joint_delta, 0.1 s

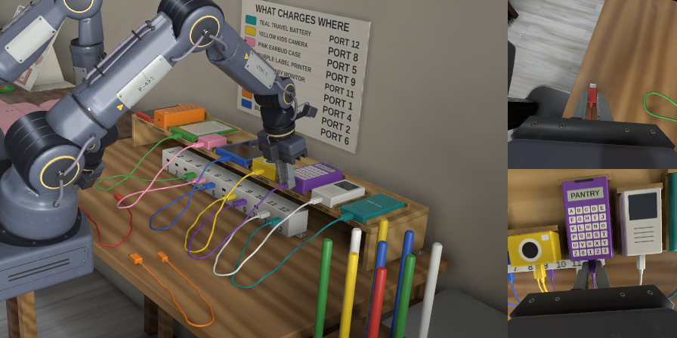R joints 1 44 -1 81 -27 42 15, 612 -239 126, 26 0 -97, -1 -100 0, 13. L joints -45 61 -24 127 -38 36 169, 278 183 21, -12 55 -83, 98 21 0, 16. Torso joints 539. Base. Camera -403 -1260 696, 62 70 -35, 76 -65 5

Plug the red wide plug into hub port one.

R500501499501499497501487 L448450433541486480419484 B500500500
